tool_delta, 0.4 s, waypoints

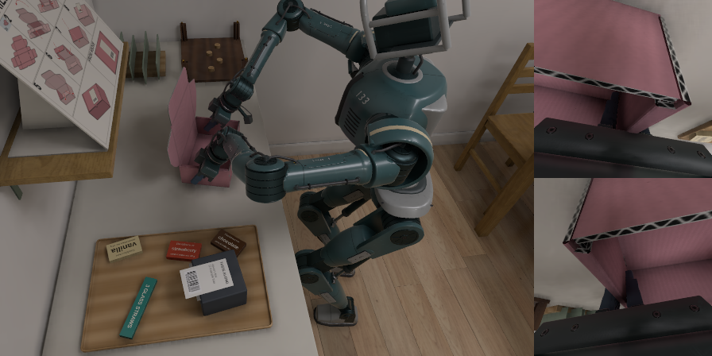R -150 912 1054, -55 83 10, -8 6 -99, 11. L -167 928 826, -53 85 5, -9 1 -100, 16. Base. Camera 953, 4 74 67, 100 -6 0

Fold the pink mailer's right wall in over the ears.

R500497505499500503494 L505501511499498500500 B500500500
